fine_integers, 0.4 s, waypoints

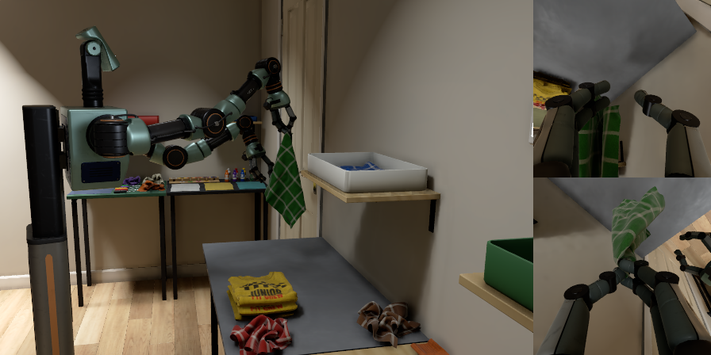R 718 -101 1275, 35 -2 -94, -45 87 -19, 0, tips 0 -4 144, 12 5 146, -12 4 147. L 713 63 1071, 23 -43 -87, 95 31 10, 31, tips 0 25 145, 12 -23 146, -12 -24 147. Base. Camera -137 -1629 1413, 44 88 -18, 89 -45 1
71796,-10113,127462,-7047,27098,-1550,0,0,-410,14438,1152,487,14637,-1151,368,14713,71331,6343,107057,15972,21372,-2956,3098,0,2470,14542,1151,-2320,14648,-1152,-2358,14652,0,0,0

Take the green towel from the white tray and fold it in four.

71670,-8303,125479,-4728,27699,-404,0,0,1835,13050,1151,-1419,13611,-1152,-1552,13627,71522,4728,105959,15200,21178,-3865,3098,0,2542,14580,1152,-2397,14667,-1151,-2413,14681,11,11,5
